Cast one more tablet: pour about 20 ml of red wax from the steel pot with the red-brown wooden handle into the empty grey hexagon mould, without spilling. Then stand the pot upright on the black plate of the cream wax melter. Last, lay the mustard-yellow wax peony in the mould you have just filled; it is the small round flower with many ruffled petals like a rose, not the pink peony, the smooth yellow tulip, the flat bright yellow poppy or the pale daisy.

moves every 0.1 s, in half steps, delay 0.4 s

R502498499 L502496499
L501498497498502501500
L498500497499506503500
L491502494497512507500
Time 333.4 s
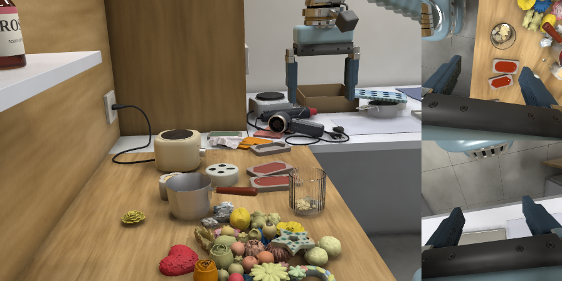C518 R669549498500600500400500502094e718531450 L549549438500600500400500501094e619529436

L485506491495520510497
L481510488492528514500
L477512486490534518500
L474512485488536519500
L472512485488536519497
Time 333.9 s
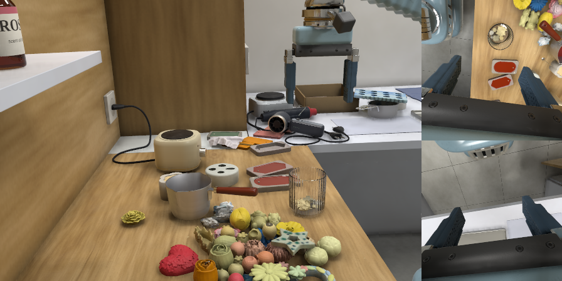C518 R669549498500600500400500501094e718531450 L548550438498600498400498506091e619529435

L472512485490536518500
L472512485490536518500e521502489
L473512486488536519500
L471512487488536519496
L472512489488536519500
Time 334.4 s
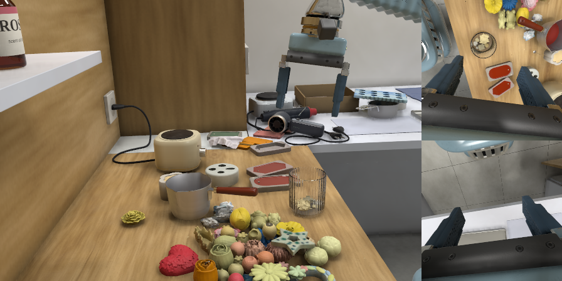C518 R669549498500600500400501501094e718531450 L541554435482598493407486535088e623529432

L471512487488536519500
L474512488488536519500
L474512488490536518497
L474512488490536518500
L472512489490536518500e517506471
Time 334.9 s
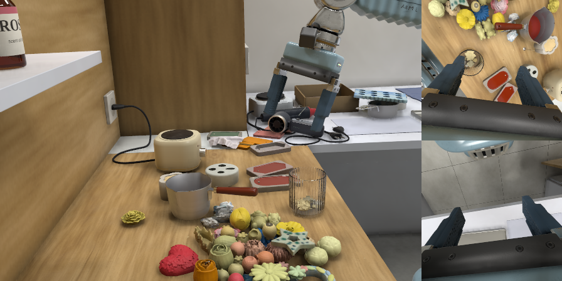C518 R669549498500600500400500501094e718531450 L534557432466593492425478563084e628530428

L473510491489538521500e516508469
L473510491488538519497e514510465
L475510490488536519500e509512461
L473512491490536518500e505510459
L475512490490536518500
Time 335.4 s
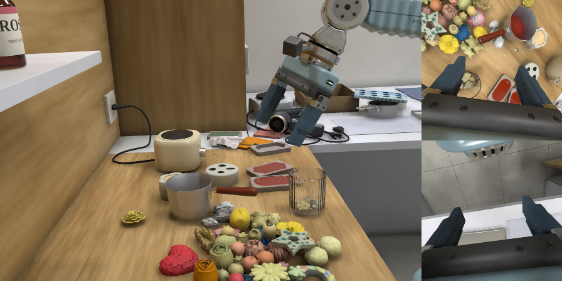C518 R669549498500600500400500501094e718531450 L527561430450587497452475584081e632531420

L475512490490536518497
L476510491488536519500e493526429
L476510491491536520500e485536411
L476512491490536518500e476544400
L476512491490536518497e469550401
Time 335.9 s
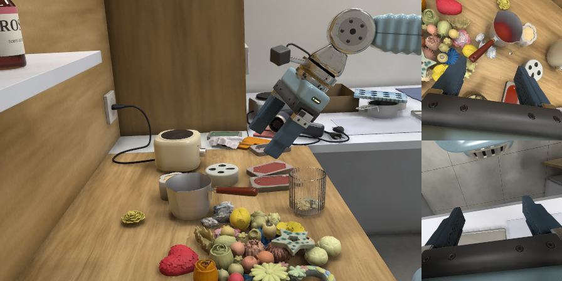C518 R669549498500600500400500501094e718531450 L520565428438578507484479596075e634534411

L475512494488536519500e463558403
L477512493488536519500e458566406
L477510493490534518500e454568415
L480508494491530515500e455568427
L485506495493524511500e462556446
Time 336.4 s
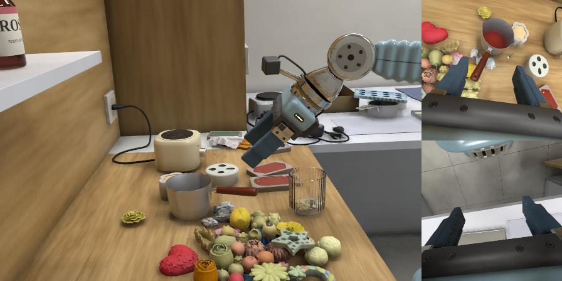C518 R669549498500600500400500501094e718531450 L514568426431569521517488598072e629542391

L491504496495516508500e472542463
L496500498499510506500
L500498500499504503500
hold
hold
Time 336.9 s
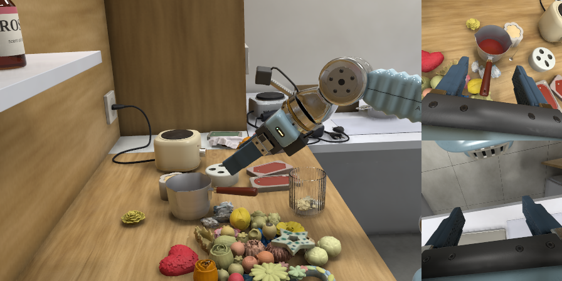C518 R669549498500600500400500501094e718531450 L508571425429562533542499591072e619558372

L502496499
hold
L503494498
L503492498
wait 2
L503496501
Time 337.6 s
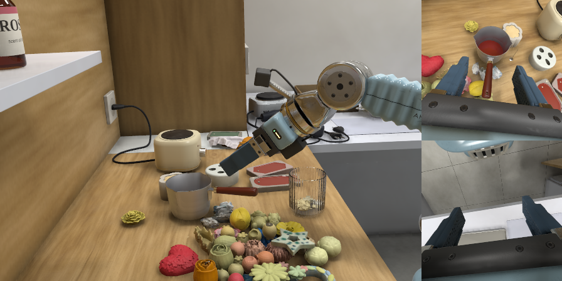C518 R669549498500600500400500501094e718531450 L508572424429561535544500590072e617561369

hold
L503496501500500500494
L497504502e489508493
L492516505499500498481e474518488
L479540511497500495500e456528482
L468560517496498493473e446524489
L463570520496498493500e451512497
L465568519497500492495e461502505
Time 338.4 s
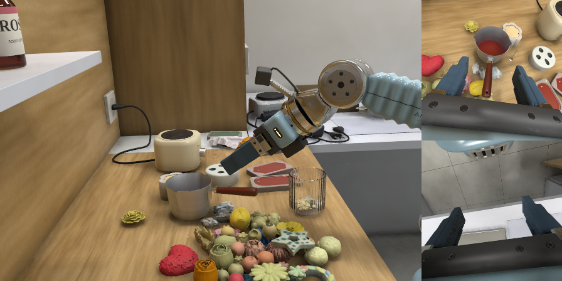C518 R669549498500600500400500501094e718531450 L508571424429562535544500590072e616561369

L473556514e472498508
L480542510499500498500e483500506
L487526506
L493514504
L498504501
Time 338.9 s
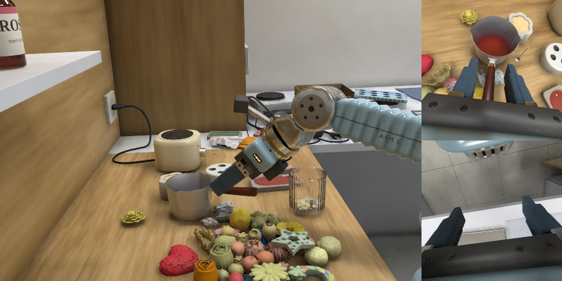C518 R669549498500600500400500501094e718530450 L501585428433566533544500590044e606565367

hold
hold
hold
L503496501500500500460
L503496501500500500460
